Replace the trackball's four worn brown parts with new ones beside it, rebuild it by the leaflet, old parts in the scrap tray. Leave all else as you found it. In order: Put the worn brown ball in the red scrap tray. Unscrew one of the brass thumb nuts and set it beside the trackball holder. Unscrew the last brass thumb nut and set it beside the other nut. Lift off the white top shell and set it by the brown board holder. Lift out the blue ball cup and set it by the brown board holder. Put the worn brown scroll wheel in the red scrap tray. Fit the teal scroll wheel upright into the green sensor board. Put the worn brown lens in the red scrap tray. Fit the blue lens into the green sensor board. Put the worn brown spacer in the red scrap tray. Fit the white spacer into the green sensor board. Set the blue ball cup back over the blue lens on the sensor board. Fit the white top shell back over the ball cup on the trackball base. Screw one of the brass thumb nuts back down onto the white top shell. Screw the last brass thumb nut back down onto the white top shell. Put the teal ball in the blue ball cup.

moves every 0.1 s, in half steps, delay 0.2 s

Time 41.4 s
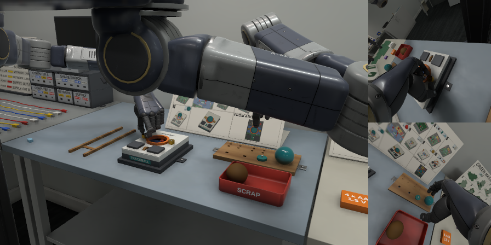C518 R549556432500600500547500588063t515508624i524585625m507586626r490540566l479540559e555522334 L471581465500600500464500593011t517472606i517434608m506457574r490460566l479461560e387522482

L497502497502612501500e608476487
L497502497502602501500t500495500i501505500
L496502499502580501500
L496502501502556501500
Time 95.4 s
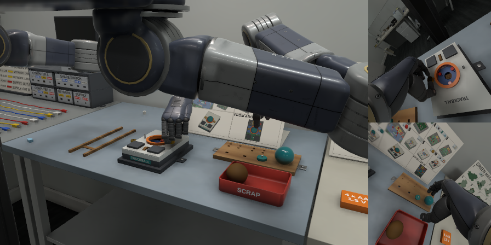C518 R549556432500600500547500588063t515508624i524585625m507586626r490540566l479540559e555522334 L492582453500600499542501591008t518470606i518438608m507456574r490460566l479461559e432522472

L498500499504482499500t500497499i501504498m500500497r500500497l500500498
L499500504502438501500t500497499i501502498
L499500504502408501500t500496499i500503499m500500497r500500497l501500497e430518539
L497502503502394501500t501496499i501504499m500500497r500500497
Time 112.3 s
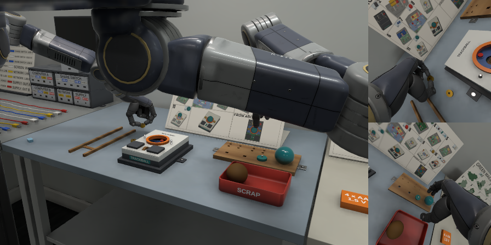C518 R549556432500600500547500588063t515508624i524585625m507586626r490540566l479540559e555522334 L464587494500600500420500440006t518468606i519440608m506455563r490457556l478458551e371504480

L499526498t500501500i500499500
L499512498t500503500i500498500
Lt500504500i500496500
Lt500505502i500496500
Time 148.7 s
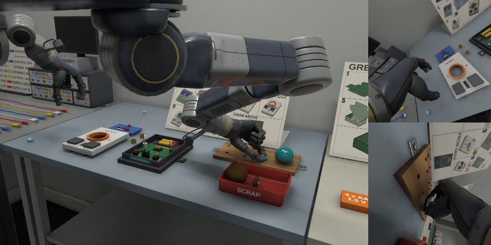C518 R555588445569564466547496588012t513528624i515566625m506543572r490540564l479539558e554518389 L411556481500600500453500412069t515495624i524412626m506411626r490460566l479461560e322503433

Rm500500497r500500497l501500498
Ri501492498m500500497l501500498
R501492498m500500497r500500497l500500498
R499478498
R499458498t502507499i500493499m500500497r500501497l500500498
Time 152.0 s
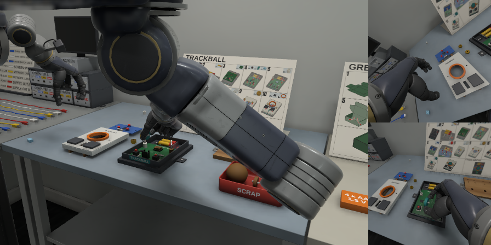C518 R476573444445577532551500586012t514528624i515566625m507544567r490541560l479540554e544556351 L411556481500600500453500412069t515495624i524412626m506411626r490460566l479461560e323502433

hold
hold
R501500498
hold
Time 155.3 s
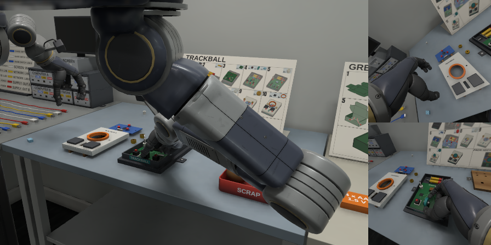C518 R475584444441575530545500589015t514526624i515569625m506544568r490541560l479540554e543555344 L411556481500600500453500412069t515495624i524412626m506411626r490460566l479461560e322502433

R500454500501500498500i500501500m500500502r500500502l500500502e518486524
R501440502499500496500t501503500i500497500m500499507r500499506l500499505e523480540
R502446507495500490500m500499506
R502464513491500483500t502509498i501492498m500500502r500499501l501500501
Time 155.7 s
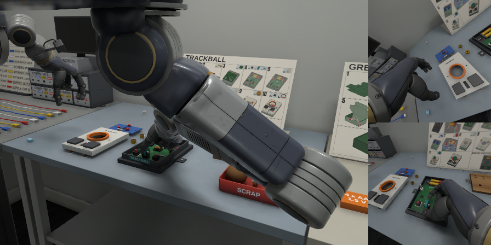C518 R476577444442576530545500589020t514522624i515569625m506544569r490541561l478540555e547552349 L411556481500600500453500412069t515495624i524412626m506411626r490460566l479461560e323502433

R505482518489500476500t501501500i500499500m500500501r500500501l501500501
R506492523486502471500t501504499i501496499m500501500r501500500l501500500
R505496525485502468500t500499501i499502501m500500502r500500502l500500501
R505498526485502468500t500501500i500499500m500500501r500500501e495456607
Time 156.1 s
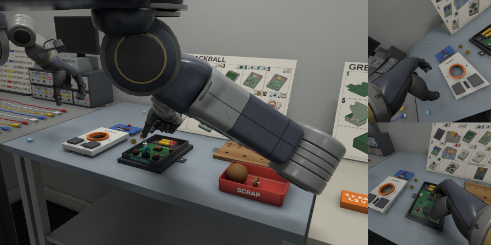C518 R477571447451584525545500589010t515528623i516564624m507543573r490540565l479539558e549549363 L411556481500600500453500412069t515495624i524412626m506411626r490460566l479461560e323502433

R507496525485502468500t500499501i499502501
R507496525485502468500
R505498525485500468500
R503500524484500470500
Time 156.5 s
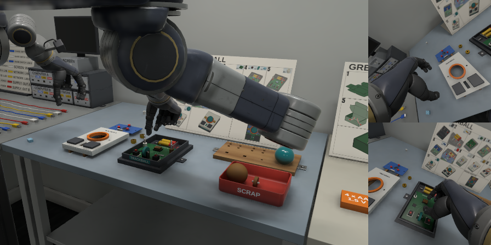C518 R479570452473595514547500589011t515528624i515565625m507543574r490540566l479539559e548541386 L411556481500600500453500412069t515495624i524412626m506411626r490460566l479461560e323502433

R504502520487502473500
R504508514492502479500
R504516507495500488500e487488521
R502520501497500495500e496498507
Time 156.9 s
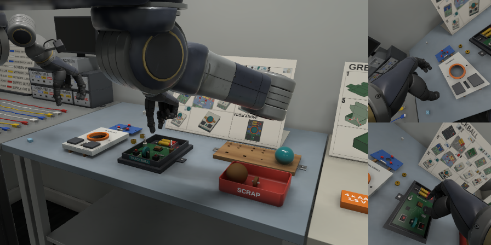C518 R481571458494600503547500588012t515528624i515566626m507543574r490540566l479539559e542533402 L411556481500600500453500412069t515495624i524412626m506411626r490460566l479461560e322502433

R501514498e500502500
R501506498
hold
hold
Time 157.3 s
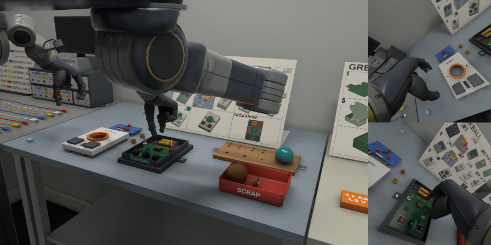C518 R481574459500600500548500588012t515528624i515566626m507543574r490540566l479539559e541532405 L411556481500600500453500412069t515495624i524412626m506411626r490460566l479461560e322502433

hold
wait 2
Re503488503
Re506466508
Re507452511
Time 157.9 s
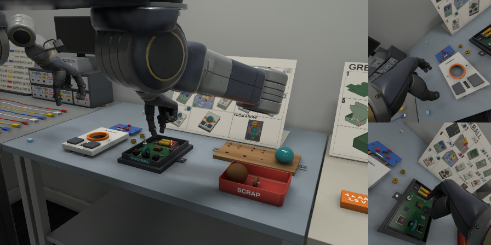C518 R481575459500600500548500588012t515528624i515566626m507543574r490540566l479539559e541531405 L411556481500600500453500412069t515495624i524412626m506411626r490460566l479461560e322502433

Re507446511
Re506454508
hold
hold
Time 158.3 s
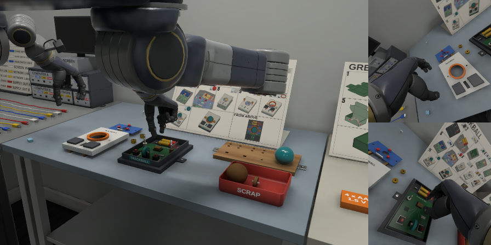C518 R481574459500600500548500588012t515528624i515566626m507543574r490540566l479539559e542523407 L411556481500600500453500412069t515495624i524412626m506411626r490460566l479461560e322502433

R501512498
R498526499
R498538499
R498546499t500505500i501495500
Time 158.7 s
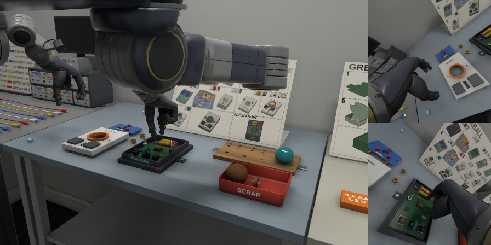C518 R481576459500600500548500588012t515528624i515566626m507543574r490540566l479539559e542521407 L411556481500600500453500412069t515495624i524412626m506411626r490460566l479461560e322502433

R501540498i501494500
R501526496t500505500i501494500e498506499
R501512496t500505500i500494500
Ri500494500
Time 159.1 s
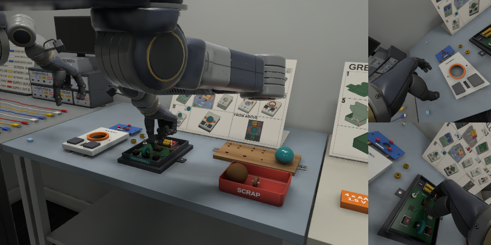C518 R481586459500600500548500588005t515532624i516561626m507543574r490540566l479539559e541526407 L411556481500600500453500412069t515495624i524412626m506411626r490460566l479461560e322502433

Rt500501499i500497499
R501500498t500505498i501493497m500500499r500500499l500500499
Rt501510497i502490496m500500497r500500497l500500497
Rt501512496i502489496l501500497
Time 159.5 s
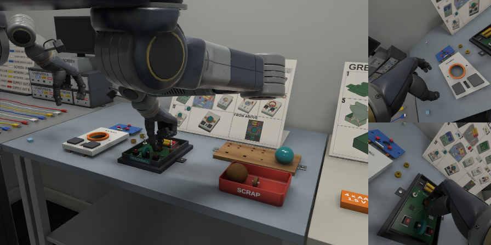C518 R481586459500600500548500588003t515533624i516558626m507543574r490540566l479539559e541526407 L411556481500600500453500412069t515495624i524412626m506411626r490460566l479461560e322502433

R501496498m500500497r500500497
R501486498m500500497r500500497l501501498
R501474498t501511497m500500497l501500498
R504456495m500500497r500500497l500500498
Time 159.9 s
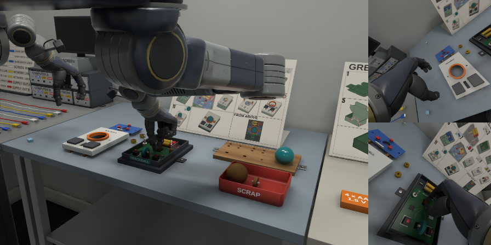C518 R481585459500600500547500588002t515534624i516558625m507544570r490540562l479540556e541525407 L411556481500600500453500412069t515495624i524412626m506411626r490460566l479461560e322502433

R509440492m500500497r500500497l500500498
R527428479e528462477
R546426464m500500497r500501497l500501498e543456454
R567448449e556466425
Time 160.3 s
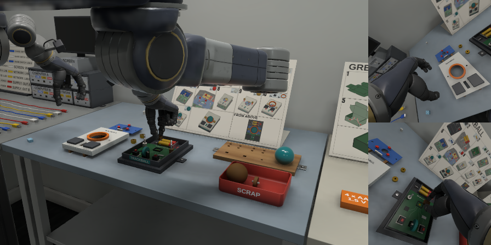C518 R482575458500600500548500588002t515534624i516558625m507544567r490540559l479540554e542522406 L411556481500600500453500412069t515495624i524412626m506411626r490460566l479461560e322502433

R579474438m500500497l500501498e562484398
R587490434e561494372
R589496433m500501498r499501499l500501499e546492361
R587500432e533496349
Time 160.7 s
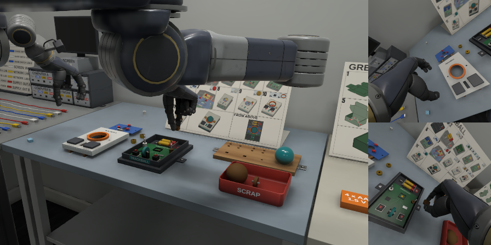C518 R500565445500600500547500588002t515534624i516558625m507544564r490541557l478541551e556515383 L411556481500600500453500412069t515495624i524412626m506411626r490460566l479461560e322502433

R587500434e517494340
R587500434r500502499e497492336
R587500434e478490337
R587500434e459486344
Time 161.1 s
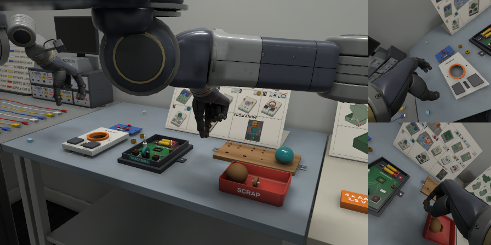C518 R516566432500600500547500588003t515534624i516558625m507545563r490542556l478542551e561514358 L411556481500600500453500412069t515495624i524412626m506411626r490460566l479461560e322502433

R587500434e445484358
R589500435e435482376
R584504436
R571526446
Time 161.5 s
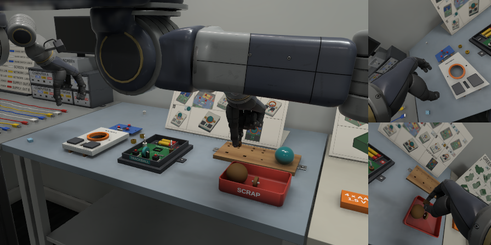C518 R538566416500600500547500588003t515534624i516558625m507545563r490543556l478542551e548510317 L411556481500600500453500412069t515495624i524412626m506411626r490460566l479461560e322502433

R552546459
R530544478
R511530491
R499516498
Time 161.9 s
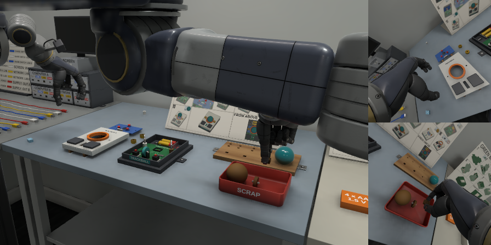C518 R549573408500600500548500588003t515534624i516558625m507545563r490543556l478542551e539513306 L411556481500600500453500412069t515495624i524412626m506411626r490460566l479461560e323502434

hold
R499500498
hold
hold
hold
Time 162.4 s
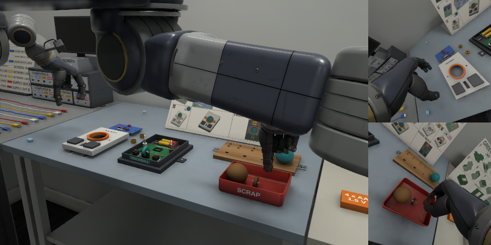C518 R550576407500600500548500588003t515534624i516558625m507545563r490543556l478542551e538515306 L411556481500600500453500412069t515495624i524412626m506411626r490460566l479461560e323502434

R500512500
R500528500
R501544498
R501552498t501509498i501492498e497530503
R499544498t500503499i500497499e497524503
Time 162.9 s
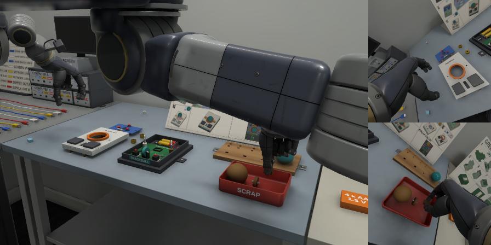C518 R550579407500600500548500588003t515534624i516558625m507545563r490543556l478542551e538517306 L411556481500600500453500412069t515495624i524412626m506411626r490460566l479461560e323502434

R498528499t500499500i500501500e498518501
R498514499t500497500i500502500e498512499
R499504498t500497500i500503500e499504502
Rt500496500i499504500
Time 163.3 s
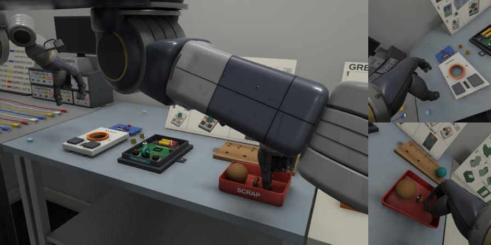C518 R550588408500600500548500588005t515533624i516559626m507545563r490543556l478542551e538523307 L411556481500600500453500412069t515495624i524412626m506411626r490460566l479461560e323502434

Ri499505500m500499505r500498504l500498504
Rt500497500m500499504r500499503l500499503
Ri500503500m499499508r500498507l501498506
Rr500499504l501500503
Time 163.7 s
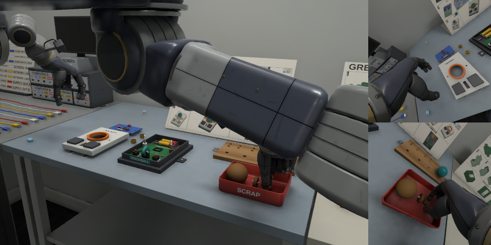C518 R550589407500600500548500588010t515529624i515563626m507544564r490543556l478541551e538523307 L411556481500600500453500412069t515495624i524412626m506411626r490460566l479461560e323502434

Rr500500504l500500503 Lt500501500i499497500m500505499
Rm500500502r500500502l500500502 Lt500507500i496491500m499522490
Rm500500502r500500502 Lt500513499i494486499m499537472
Rm500500502r500500502 Lt500515499i493486498m500537459
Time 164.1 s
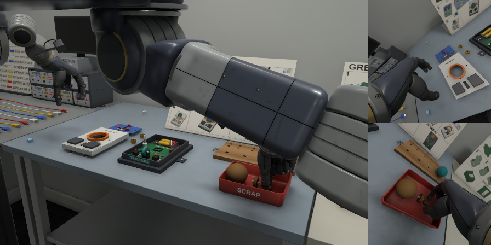C518 R550589407500600500548500588013t515527624i515567626m506543571r490541563l478540557e538523307 L411556481500600500453500412069t515496624i523410626m506414625r490460566l479461560e323502434

Rm500500502r500500502l500500501 Li496491498m498521463
Rr500499501 Lm500509480
Rr500499501 Li498499500m501503493
Rm500501501l501499501 Lm501501495
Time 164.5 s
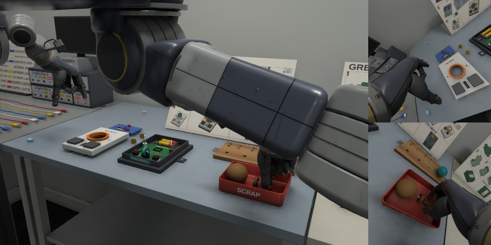C518 R550588407500600500548500588012t515527624i515567626m506543573r490541565l478540559e538523307 L411556481500600500453500412072t515511623i517395624m505455582r490460566l479461560e323502434

hold
L496500499t500491501i499504501
R501488498 L488504498500502500500t500484501i500511501
R499478498 L479508500500506500500t500485501i500512501
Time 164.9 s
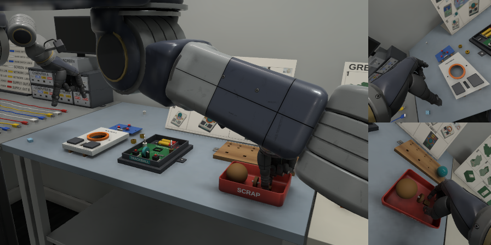C518 R550588407500600500548500588013t515527624i515567626m506543574r490540566l479539560e538523307 L411556481500600500453500412071t515512623i516396624m506456576r490460566l479461560e323502434

R498476499 L475510501501508498500t500488500i500509500
R498476499 L475510501501506498500t500487500i500509499
R499476498 L475510499502506501500t500486500i500510500
R501476498 L475510499502506501500t500487500i500511500
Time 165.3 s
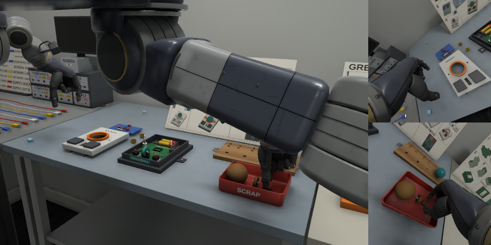C518 R550585407500600500548500588013t515527624i515567626m506544574r490540566l479539560e538521306 L407557481501600500450500414048t515496624i515409626m506456575r490460566l479461560e321504428

R500478500 L477510501500506500500t500490500i500512500e496554472
R498478499 L478508504500506500500t500492500i500511500e505630476
R498476499 L476508503500508500500t500497500i500509500e530682482
R499476498 L476508503501508502500t500498499i500505499m500500499r500500499l500500499e561694491
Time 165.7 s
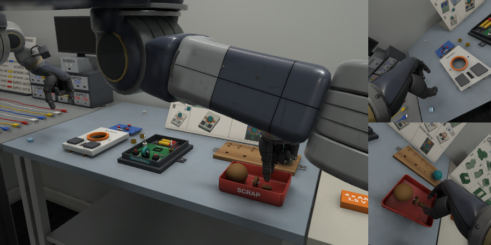C518 R550580407500600500548500588013t515527624i515567626m506544574r490540566l479539560e539517306 L402560482501600501446501416027t515480624i515421626m506456575r490460566l479461560e319511421

R501476498 L475512499499506502500t500501500i500502500r499500500l500499500e581668495
R501476498 L476514497498504501500t500500499i500502500e567612491
R500476500 L477512499499506502500t500496499i500506499m500500499r500500499l500500499e547564491
R498476499 L477510501499506502500t500497500i500503500m500500501r501500500l500501500e538546493
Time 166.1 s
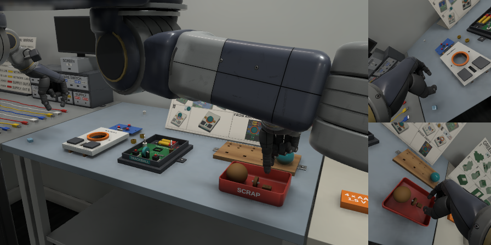C518 R550574407500600500548500588013t515527624i515567626m506544574r490540566l479539560e539513306 L397562482501600500441501419019t515477624i516430625m506456574r490460566l479461559e334554416

R498476499 L475510499500506500500i500503499m500501500e540542493
R499476498 L475510501500506500500t500502501i500499501m500500501r500500501l500500501e537538496
R499474498 L472512502499508502500t500500501i500501500e536534498
R489450503 L449522503499514502500t500495499i500505499m500500498r499500498l500499499e552544495
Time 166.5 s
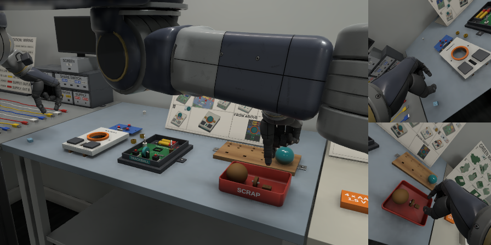C518 R550570408500600500548500588013t515527624i515567626m506544574r490540566l479539560e539510306 L392565483501600500438501422014t515474624i516433625m506457574r491460566l479461559e340562414

R476428510 L424536504500520500500t500498500i500501500m500499500r499500500l501500500e559546491
R457436516 L419548505500522500500i499498500m500500501e552536493
R443462523 L432552505499520502500r500500501e539524495
R454488520 L460544502501512502500t500501500e528518496
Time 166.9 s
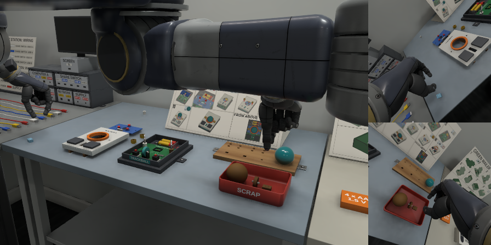C518 R547558409500600500548500588013t515527624i515567626m506544574r490540566l479539560e540501308 L379571484501600500429501430011t515472624i516435625m506456573r490460565l479461559e354573412

R474502511 L485530500e522514496
R489504503 L496514499e516510501
L499504498500500500500e513504504
Le511504505
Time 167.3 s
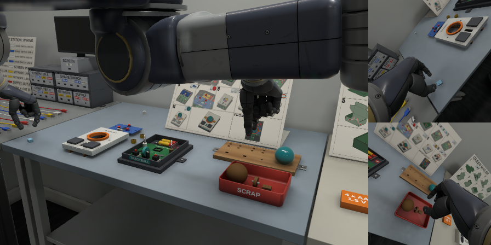C518 R538555413500600500548500588013t515527624i515567626m506544574r490540566l479539560e544499313 L372580484500600500424500435014t515473624i515433625m506456575r490460566l479461560e359576412

L498500499
Le510504507
hold
hold
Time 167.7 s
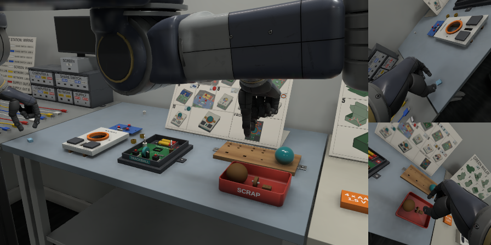C518 R538555413500600500548500588013t515527624i515567626m506544574r490540566l479539560e544499313 L372580484500600500424500435014t515474624i515433625m506456575r490460566l479461560e360577412

hold
hold
hold
L498500499
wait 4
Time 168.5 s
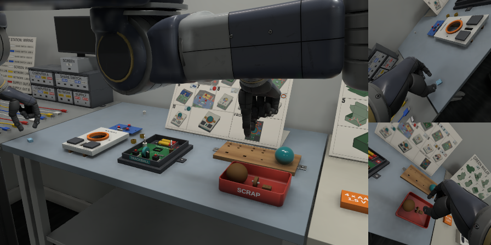C518 R538555413500600500548500588013t515527624i515567626m506544574r490540566l479539560e544499312 L372580485500600500424500435014t515474624i515433625m506456575r490460566l479461560e362577413

Le486494492
hold
Le488494492
hold
hold
